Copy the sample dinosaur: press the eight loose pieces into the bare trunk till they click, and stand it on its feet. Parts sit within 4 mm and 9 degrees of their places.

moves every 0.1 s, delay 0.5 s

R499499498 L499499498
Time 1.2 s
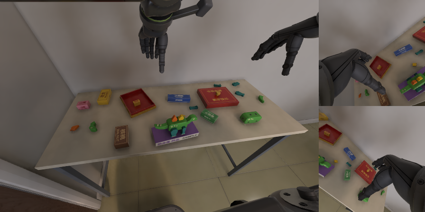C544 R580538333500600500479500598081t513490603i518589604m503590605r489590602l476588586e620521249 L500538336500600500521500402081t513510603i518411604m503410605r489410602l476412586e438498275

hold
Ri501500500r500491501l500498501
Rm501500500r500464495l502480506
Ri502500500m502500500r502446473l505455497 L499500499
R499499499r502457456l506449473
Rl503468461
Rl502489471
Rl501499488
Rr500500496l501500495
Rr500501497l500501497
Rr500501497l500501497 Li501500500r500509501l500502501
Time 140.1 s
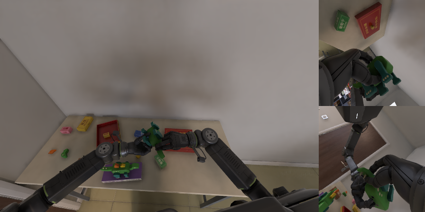C544 R501613306414551501451417473012t516528604i519553606m509554605r491536547l481535543e590620254 L493618320581446523446416489043t518488605i520432605m507433605r493475563l484472566e400610247

hold
Rm495484492
hold
Rt504534483
hold
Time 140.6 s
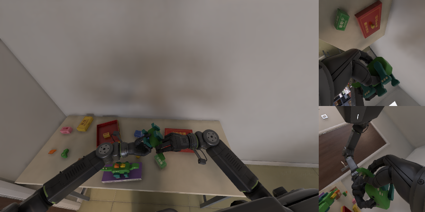C544 R502614304414551502450418473012t517528604i523552605m509553605r491536547l481535543e591620252 L494617319581445523446416490043t515488605i519432605m506433605r493475563l484472566e400610247

R500499499500500500500
Rt506535482i494483492m499484492
hold
hold
R500500498t506530485i500485494m500486493
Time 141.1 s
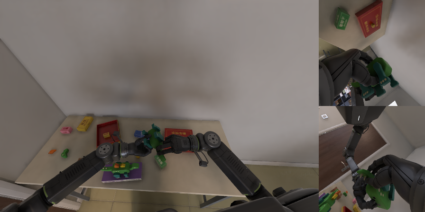C544 R502613303414551502450418473012t514526604i523550605m505552605r491536547l481535543e592620250 L494617319581445522446417490043t512488605i519432605m505433605r493475563l484472566e400610247

Rt503514496i501493498m500494498
Rt501500500i501500500m500501500
Rt501499500i500501500
Rt501499500i500502500m500502500
Rt501499500i500502500m500502500
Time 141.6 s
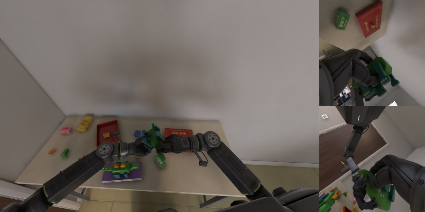C544 R502613303414551502450418473012t513527604i516551605m504553605r491536547l481535543e592620251 L494617319581445523446416490043t514488605i519432605m505433605r493475563l484472566e400609247

Rt501496500i500504500m500504500
Rt500489499i501510500m500509499r500499504l500499501
Rt500488499i502511500m500509499r500499503l501498504
Rt499493500i502507500m500506500r500498506l500499503
Ri502503500l501499505
Rr500499504
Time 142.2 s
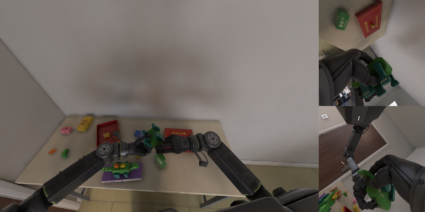C544 R502614303414551502450418473018t513524605i517554605m505555606r491536547l481535543e592620250 L494617319581445523446416490043t514488605i519432605m505433605r493475563l484472566e400609247

Rl501499503
R503498498
R507496498500499500500r500500501l500500501
R514491497
R520487498
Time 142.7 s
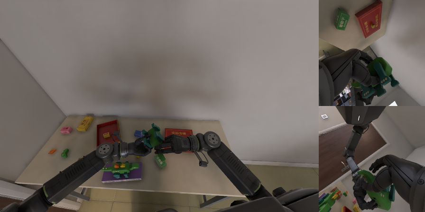C544 R502614303414551502450418473039t513513604i519564605m505565605r491534553l482533546e592620250 L494617319581445523446416490043t514488605i519432605m505433605r493475563l484472566e400610247

R525486499499500498500
R526487503497501495500 L499499499502500500500
R522493509492503489500 L496498499507500502500
R515499516488505483500 L493496500513500504500
R506506524484508477500 L488494502522499507500
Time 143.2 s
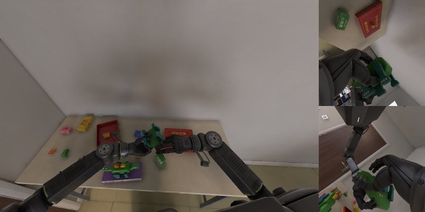C544 R504613302414551502450418473039t512513604i520565605m505565605r491534555l482533550e593619250 L494617319581445523446416490043t514488605i519432605m505433605r493475563l484472566e400609247

R500510531481512474500 L483492504530498510500
R498510536480516474500 L479491505536498513500
R498508538480520476500 L477489505540497515500
R500504538482523479500 L476489505542497517500
R501500539484525482500 L477488505543497518500
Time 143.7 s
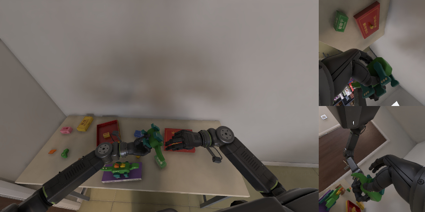C544 R512609304418557500444420478039t512513604i520565605m505565605r491534556l482533550e601613252 L493617319581445520447416487043t514488605i519432605m505433605r493475563l484472566e400610247

R502496539486527486500 L477488505542497519500
R503493540487528488500 L477488505542496519500e492494493
R504489541488530492500 L477488505541496520500e490493493
R504485542489532494500 L477488504541496521500
R505481544490534497500 L477487503540496523500
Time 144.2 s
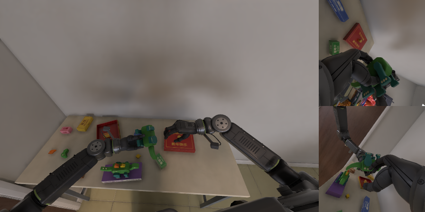C544 R514614318444582494418445513039t512513604i520565605m505565605r491534556l482533550e608603267 L485614320590457498463425445043t513488605i519432605m505433605r493475563l484472566e398609243

R507477545492536499500 L478487503539495524500
R508474544493536502500 L478487502538495525500
R508473541495535504500 L479487502538495526500
R507476533497529504500 L479488501537495527500
R506481525498522504500 L480487501536495528500
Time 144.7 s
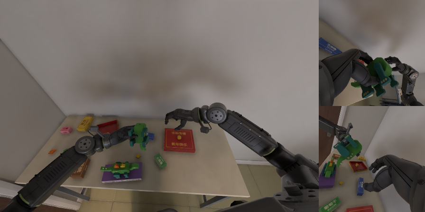C544 R515611335456590496423464553039t512513604i520565605m505565605r491534556l482533550e607597277 L477610323598489486483461409043t513488605i519432605m505433605r493475563l484472566e395607240

R503488514499513502500 L480487501535494529500
R502493507500507501500 L481488501534494530500
L482488500533494531500
L482489500531494531500
L484490500528494529500
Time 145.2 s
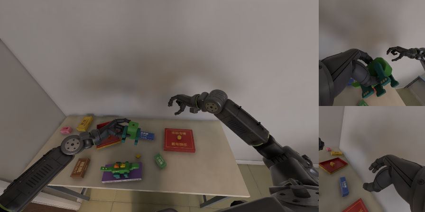C544 R518602352455589507457471585039t512513604i520565605m505565605r491534556l482533550e602599284 L468607324596529498494510401043t513488605i519433605m505433605r493475563l484472566e390603236

L486491500525494527500
L489493500519495521500
L492495499514496516500
L495497499508498510500
hold
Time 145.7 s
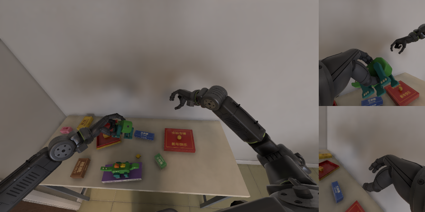C544 R519599357454588512468471590039t512513604i520565605m505565605r491534556l482533550e599599286 L459604326575561527489551415043t513488605i519433605m505433605r493475563l484472566e385597232

hold
hold
L501499499501500500500
B500506505
B499518515
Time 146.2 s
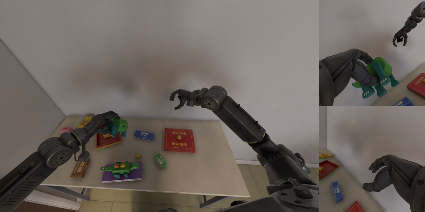C544 R519599357454588512468471590039t512513604i520565605m505565605r491534556l482533550e599599286 L454602327553570548476567429043t513488605i519433605m505433605r493475563l484472566e385598228

B497532527
B495544537
B494552543
B494555545
B494552543
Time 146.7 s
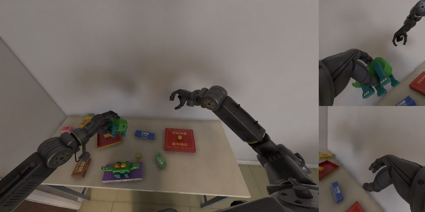C544 R519599357454588512468471590039t512513604i520565605m505565605r491534556l482533550e599599285 L453602327552570549475567430043t513488605i519433605m505433605r493475563l484472566e384598228

B495544537
B497533528
L507498500 B499519516
R506501501 B501510509
B506514515
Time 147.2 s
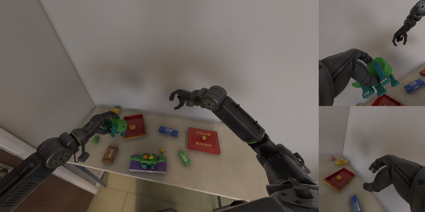C544 R519599357455588512467471590039t512513604i520565605m505565605r491534556l482533550e604600285 L454602327552569549476568431043t513488605i519433605m505433605r493475563l484472566e389597230

B512528530
B517541543
B520549551
B521552553
B519547548
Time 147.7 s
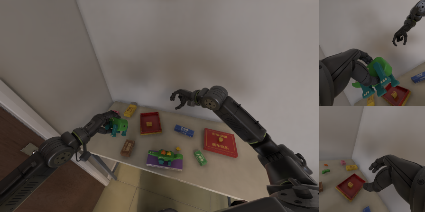C544 R520599357454588512468471590039t512513604i520565605m505565605r491534556l482533550e601599286 L454602328552570549475568431043t513488605i519433605m505433605r493475563l484472566e387598229

B515536537
B509521523
hold
hold
hold
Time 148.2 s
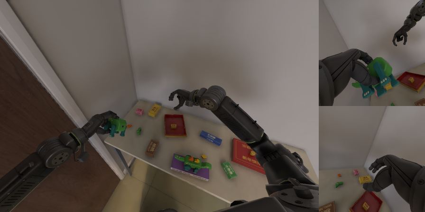C544 R519599357455588512467471590039t512513604i520565605m505565605r491534556l482533550e605600283 L453602327552570549476568430043t513488605i519433605m505433605r493475563l484472566e390597228

hold
hold
hold
hold
hold
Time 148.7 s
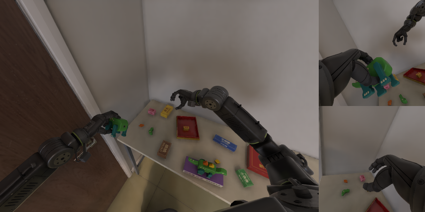C544 R520599357454588512468471590039t512513604i520565605m505565605r491534556l482533550e599599286 L454601327552570549475568431043t513488605i519433605m505433605r493475563l484472566e385598228

hold
hold
hold
hold
hold
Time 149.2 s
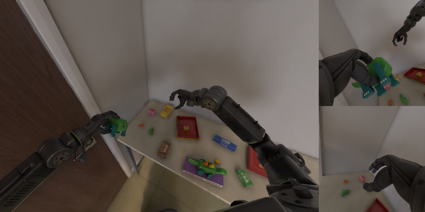C544 R519599357454588512468471590039t512513604i520565605m505565605r491534556l482533550e600600286 L454602328552570549475568431043t513488605i519433605m505433605r493475563l484472566e386598228

hold
R501502498 L501502498
R501508499e499509501 L501507498e500508501
R500515499e499517501 L500515499e500516501
R500523499e499524501 L500523499e500524501
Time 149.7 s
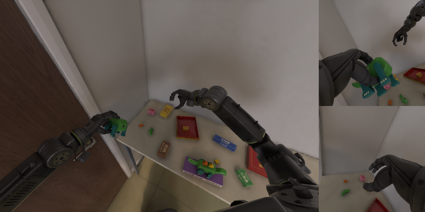C544 R519599357454588512468471590039t512513604i520565605m505565605r491534556l482533550e599600286 L454602328552570549475568431043t513488605i519433605m505433605r493475563l484472566e385598228

R500530499e500528499 L500529499e500527501
R500533499e500530498 L500533499e500529500
R501532498e500530499 L500531498e500529500
R501529498e499530500 L500529498e500529501
R500529498e499530500 L501528498e500529501
R500527499e499529501 L501527499e500529501
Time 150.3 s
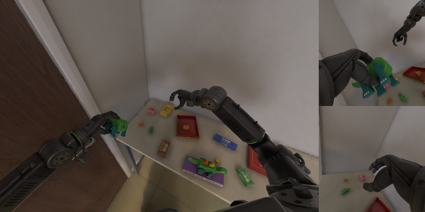C544 R519599357454588512468471590039t512513604i520565605m505565605r491534556l482533550e599600286 L453602328552570549475568431043t513488605i519433605m505433605r493475563l484472566e385598228

R500527499e499528501 L500526499e500528501
R500526499e499527501 L500526499e500528501
R500526499e499527501 L500526499e500527501
R500527499e499527500 L501527498e500527501
R501526499e499527501 L500525498e500526501
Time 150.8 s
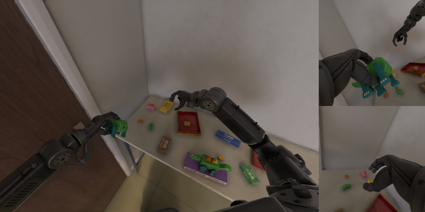C544 R519601357454588512468471590039t512513604i520565605m505565605r491534556l482533550e599600285 L453603328552570549475568431043t513488605i519433605m505433605r493475563l484472566e385598227

R501526499e500527501 L500525498e500527501
R501526498e500528501 L500525499e500527501
R500524498e499527502 L500524499e500527502
R500519499e499525503 L501519499e499525503
R500512499e499517503 L500512499e499518502
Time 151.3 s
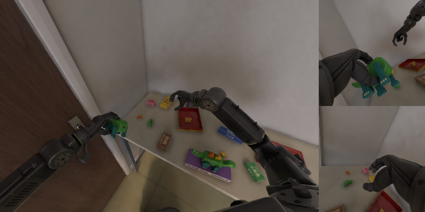C544 R519601357454588512468471590039t512513604i520565605m505565605r491534556l482533550e599600286 L454604328552570549475568431043t513488605i519433605m505433605r493475563l484472566e385598227

hold
hold
hold
hold
B496495503
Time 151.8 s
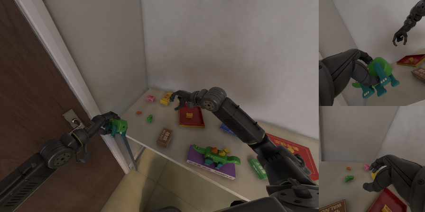C544 R519600357454588512468471590039t512513604i520565605m505565605r491534556l482533550e599600286 L453603328552570549475568431043t513488605i519433605m505433605r493475563l484472566e385598228

B486485510
B476474518
B470468522
L506496495 B470468522
B477475517
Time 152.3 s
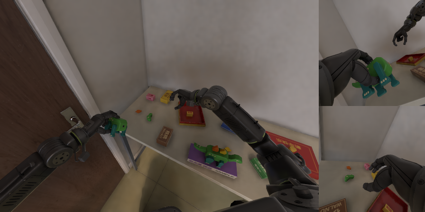C544 R519599357454588512468471590039t512513604i520565605m505565605r491534556l482533550e599599286 L453602328552570549475568431043t513488605i519433605m505433605r493475563l484472566e385598228

B489488509
hold
hold
hold
hold
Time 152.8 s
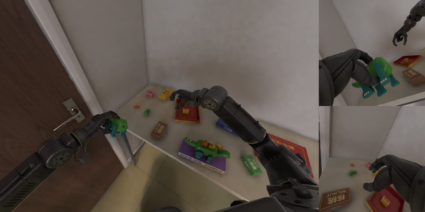C544 R519599357454588512468470590039t512513604i520565605m505565605r491534556l482533550e597599288 L453601328552570550475568431043t513488605i519433605m505433605r493475563l484472566e382598231

hold
hold
hold
hold
hold
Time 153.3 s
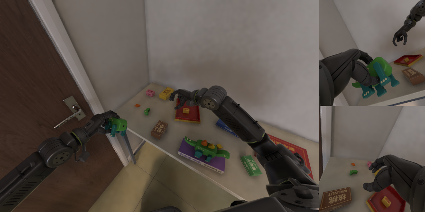C544 R520599357455588512468471590039t512513604i520565605m505565605r491534556l482533550e600599286 L454602327552570549476568430043t513488605i519433605m505433605r493475563l484472566e386597227

hold
hold
hold
hold
R496494501501497498500
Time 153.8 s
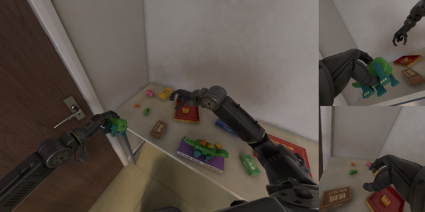C544 R519599357454588512468471590039t512513604i520565605m505565605r491534556l482533550e599600286 L453602328552570549475568431043t513488605i519433605m505433605r493475563l484472566e385598228

R492489503503493496500
R484482508506486493500
R476478512509480489500
R468478518512473486500
R463482521514468483500
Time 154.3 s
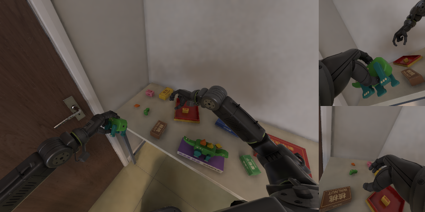C544 R519599357454588512468471590039t512513604i520565605m505565605r491534556l482533550e599600286 L453602328552570549475568431043t513488605i519433605m505433605r493475563l484472566e385598228

R460492523516466482500
R460503524516465482500
R461516523516466483500
R462527522515467483500
R463539521515468483500
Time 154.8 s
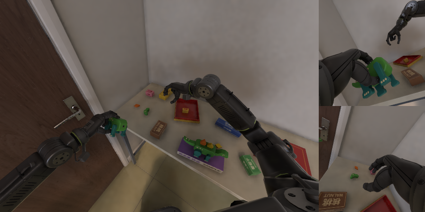C544 R511593362463592511444468576039t512513604i520565605m505565605r491534556l482533550e594595296 L453602328552570549475568431043t513488605i519433605m505433605r493475563l484472566e385598228

R464549520514469484500
R466557519514470485500
R469563518513472485500
R473562516512475487500
R477558513510479489500
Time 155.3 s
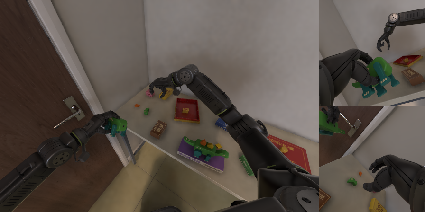C544 R498596371479596517412474539039t512513604i520565605m505565605r491534556l482533550e578589310 L453602327552570549475568431043t513488605i519433605m505433605r493475563l484472566e385598228

R483546508508484492500
R489534505506489494500
R495520502
hold
hold
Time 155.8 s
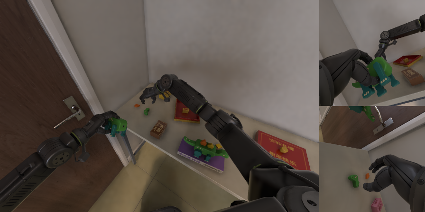C544 R484620380491595528400493493039t512513604i520565605m505565605r491534556l482533550e559588315 L454602327552570549475568431043t513488605i519433605m505433605r493475563l484472566e385598227

hold
hold
hold
hold
hold
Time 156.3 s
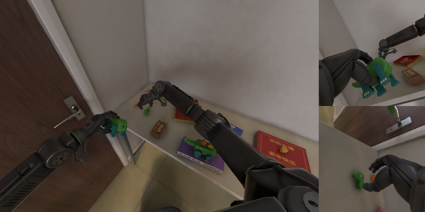C544 R480631382493594533402500481039t512513604i520565605m505565605r491534556l482533550e549588315 L454602327552570549475568431043t513488605i519433605m505433605r493475563l484472566e385598227

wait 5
R501501498500501500500
R500505497500502500500
R499510496500503500500
R497515497500503500500
R497520498500503501500
R497522501500503501500
R498521503
R499518504501501500500
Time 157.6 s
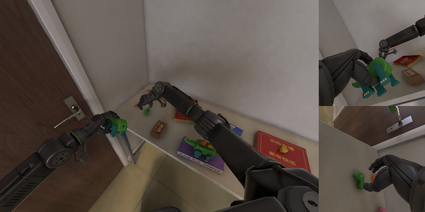C544 R480632382494594534402500482039t512513604i520565605m505565605r491534556l482533550e549589315 L454602327552570549475568431043t513488605i519433605m505433605r493475563l484472566e385598227

R500513503
R501509502
hold
hold
hold
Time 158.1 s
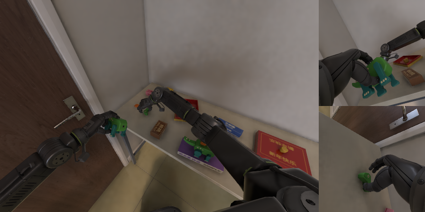C544 R478640383495594533401499486039t512513604i520565605m505565605r491534556l482533550e546591313 L454602327552570549475568431043t513488605i519433605m505433605r493475563l484472566e385598227

hold
Rt500505500i500495500m501495500
hold
Rt500505500i500495500m500495500
Rt500504500i500495500m500495500
Rt500504500i500495500m500495500
Rt500504500i500495500m500495500
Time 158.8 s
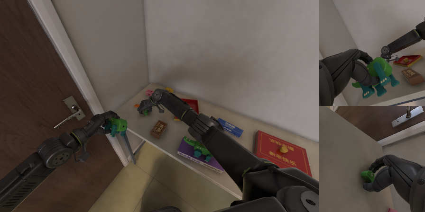C544 R478643384495594534401500486039t512513604i520565605m505565605r491534556l482533550e543591313 L454602327552570549475568431043t513488605i519433605m505433605r493475563l484472566e385598227

Rt500504500i500495500m500495500
Rt500500499i500499500m500495500
Rt500502500i500499500m500499500
Rt501509498i500496499m500497498r500500499
Rt501516496i499493498m499495497r500500497l501500498
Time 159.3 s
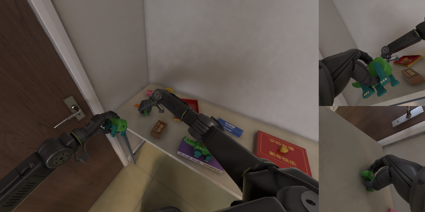C544 R478643384495594534401500486025t513520605i520557605m505557605r491534556l482533550e543591313 L454602327552570549475568431043t513488605i519433605m505433605r493475563l484472566e385598227

Rt502518495i499492498m499493497
R501497498i499492497
R501494498i499491497m500492497r500500498l501500498
R501487498r500500498
R501478499r500500498l500500498
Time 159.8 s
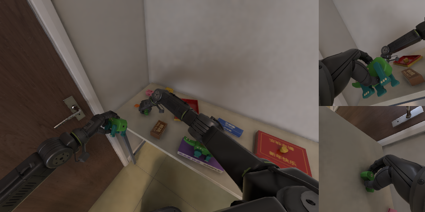C544 R478643384495594534401500486021t513520605i520555606m506554606r491534555l482533550e543591313 L454602327552570549475568431043t513488605i519433605m505433605r493475563l484472566e385598227

R503469499499501501500 L502498499500500499500
R506460501499503502500t501517495r500500498l500500498 L502496500498500498500
R513452503497506504500 L504492502496499495500
R521445505494510507500 L505488505493499492500
R530440507489515511500t502517495r500501498l500501499 L508485508489498488500
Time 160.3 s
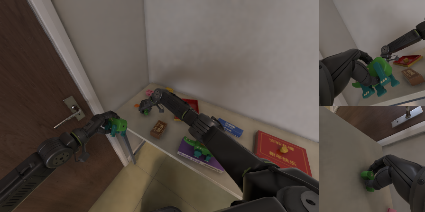C544 R478642383495594534401500486019t513522604i520554605m505553605r491533552l483533547e544591313 L454602327552570549475568431043t513488605i519433605m505433605r493475563l484472566e385598227

R538435508485521516500e536485505 L511482512486497485500
R541431507480525519500 L513481514483497483500
R541431503476527522500 L515481516482497481500
R537433498472527523500 L516482517481497481500
R532438494469527523500 L517483517481497481500
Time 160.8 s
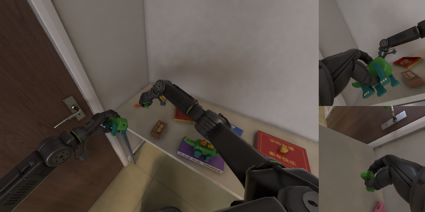C544 R481626384494595532400496491019t512522604i520554605m505553605r492533550l482533545e550588315 L454600328555569547479566428043t513488605i519433605m505433605r493475563l484472566e386598229

R526444490467526523500 L518484517481497482500
R521451487465525523500 L518486517481496482500
R516458485464524523500 L520487516480496482500
R511464483463523522500 L520489516480496482500
R506470482462522521500 L522490516479496483500
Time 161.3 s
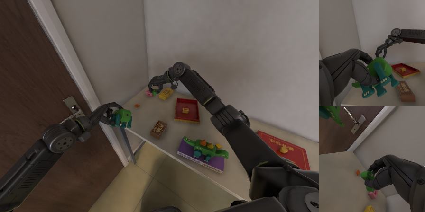C544 R495600386476597511408474528019t512522604i520554605m505553605r492534548l482534544e565583316 L459594334569564534496551414043t513488605i519433605m505433605r493475563l484472566e391604238

R502475481461521521500 L522492517479496484500
R498480482460521520500e513509491 L523494517479496484500
R496484482460520520500 L524497516478496485500
R492488482460520520500 L525499515478495485500
R490492482460519520500 L525501515477494486500
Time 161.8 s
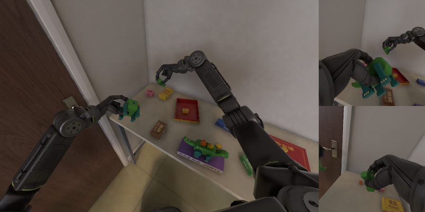C544 R502581381446582481434473570019t512522604i520554605m505553605r492534548l482534544e573583314 L467588340583552521510525404043t513488605i519433605m505433605r493475563l484472566e400607251

R487496484462518519500 L524504514478494488500
R486498485465516517500 L522506513480494489500
R487501488471513514500 L519506510483495492500
R489502490479510510500 L514505507488496494500
R492501493486506507500 L509503504492497496500
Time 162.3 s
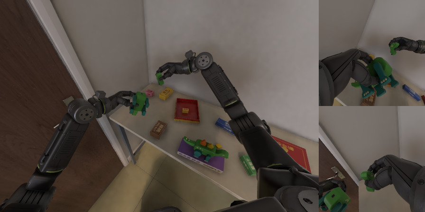C544 R501571373419547465462504593019t512522604i520554605m505553605r492534548l482534544e579587310 L477586347592537512517492402043t513488605i519433605m505433605r493475563l484472566e410609262

hold
hold
hold
hold
hold
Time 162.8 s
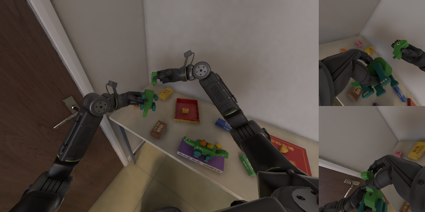C544 R495570368405512471478540589019t512522604i520554605m505553605r492534548l482534544e580593306 L485588353596527511520464409043t513488605i519433605m505433605r493475563l484472566e419609269

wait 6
R498500498
hold
hold
hold
Rt503517495i498491497r500501499l500501499
hold
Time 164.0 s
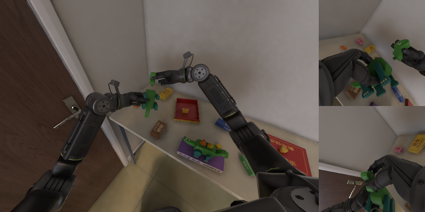C544 R494570368404507473478544587019t512522604i520554605m505553605r492534548l482534544e580594305 L487588353596525511521460411043t513488605i519433605m505433605r493475563l484472566e420609270

hold
R499500499499501499500
R499502499
R499505498498501498500
R499507497497501498500
R498509496
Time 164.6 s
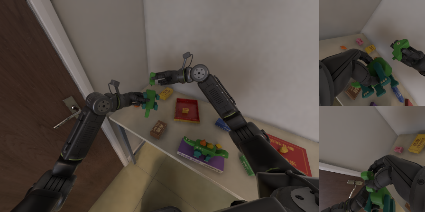C544 R494570368404507473478544587019t513522604i520554605m505553605r492535548l482534543e580594305 L487588353596525511521460411043t513488605i519433605m505433605r493475563l484472566e420609270

R498509495498501499500
R498509494
R498507495
R498506495
hold
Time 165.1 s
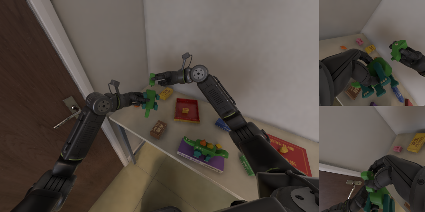C544 R494572368404508473480547586019t513522604i519554605m505553605r492535547l482535543e580594305 L487588353596525511521460411043t513488605i519433605m505433605r493475563l484472566e420609270

R499502497
hold
hold
hold
R499500497501500500500t501521493i499489496m499491496r500501500
